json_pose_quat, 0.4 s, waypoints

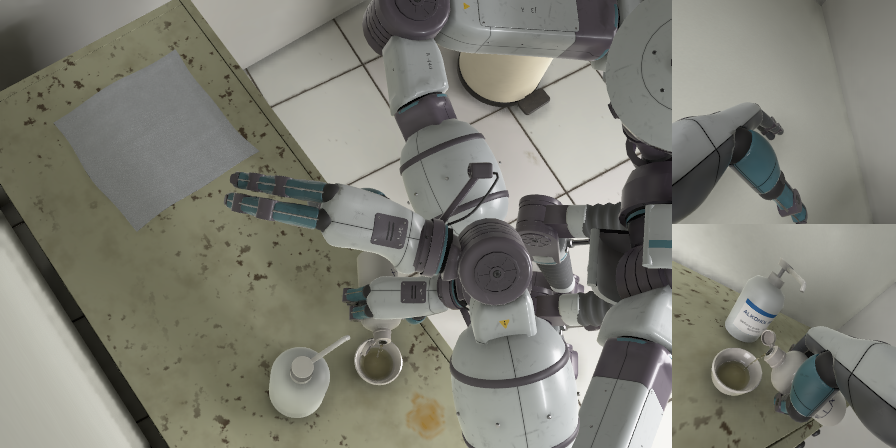R 519 295 50, 22 -8 -97, 97 13 21, 27, tips 21 33 151, 31 80 153, 6 80 153. L 686 322 546, 80 -25 -54, -60 -30 -74, 119, tips 21 14 152, 30 -128 154, 6 -130 155. Camera 644 734 1565, -2 -36 -93, -98 -16 9
{"right": {"position": [0.519, 0.295, 0.050], "rotation": [0.110, 0.659, 0.743, 0.045], "gripper": 0.027, "thumb": [0.021, 0.033, 0.151], "index": [0.031, 0.080, 0.153], "middle": [0.006, 0.080, 0.153]}, "left": {"position": [0.686, 0.322, 0.546], "rotation": [0.180, -0.675, 0.563, -0.442], "gripper": 0.119, "thumb": [0.021, 0.014, 0.152], "index": [0.030, -0.128, 0.154], "middle": [0.006, -0.130, 0.155]}}

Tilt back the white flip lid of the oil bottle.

{"right": {"position": [0.519, 0.294, 0.052], "rotation": [0.109, 0.656, 0.746, 0.045], "gripper": 0.012, "thumb": [0.024, 0.058, 0.144], "index": [0.030, 0.062, 0.148], "middle": [0.006, 0.072, 0.150]}, "left": {"position": [0.686, 0.321, 0.546], "rotation": [0.180, -0.675, 0.563, -0.441], "gripper": 0.118, "thumb": [0.022, 0.014, 0.152], "index": [0.030, -0.130, 0.153], "middle": [0.006, -0.130, 0.154]}}
